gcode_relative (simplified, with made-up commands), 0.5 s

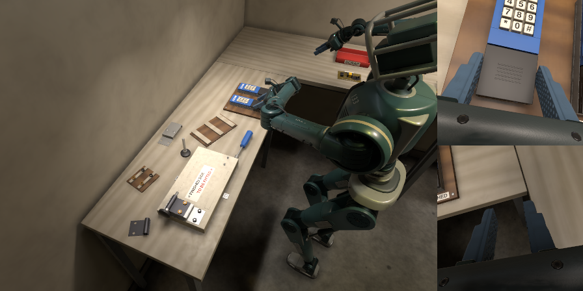R 433 -443 208, 69 12 -72, 17 -98 1, 31. L 549 -79 46, 69 18 -70, 25 -97 0, 59. Base. Camera 43 881 894, 42 -53 -74, -79 -61 -1

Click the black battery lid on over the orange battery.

T2 G91 G1 X0.7 Y0.6 Z-2.1 A0.0 B-0.2 C0.0 S69.9
